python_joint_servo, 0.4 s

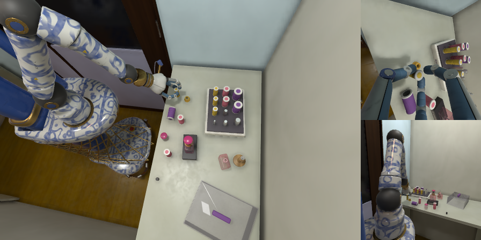R joints -21 23 -8 135 -3 -21 65, 537 114 92, 67 15 -73, 55 -76 35, 20, tips 0 -19 146, 13 8 144, -16 10 146. Torso joints 525. Base. Camera 644 -327 831, -11 35 -93, 99 3 -10
arm.servo_j([-0.370, 0.400, -0.138, 2.363, -0.054, -0.373, 1.135])
arm.gripper.move(0.020)
arm.move_thumb(0.000, -0.019, 0.146)
arm.move_index(0.013, 0.008, 0.144)
arm.move_middle(-0.016, 0.010, 0.146)
torso.move(0.525)
base.move(0.000, 0.000, 0.000)

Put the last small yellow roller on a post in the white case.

arm.servo_j([-0.356, 0.382, -0.237, 2.177, 0.010, -0.157, 1.094])
arm.gripper.move(0.005)
arm.move_thumb(0.000, -0.016, 0.145)
arm.move_middle(-0.014, 0.006, 0.145)
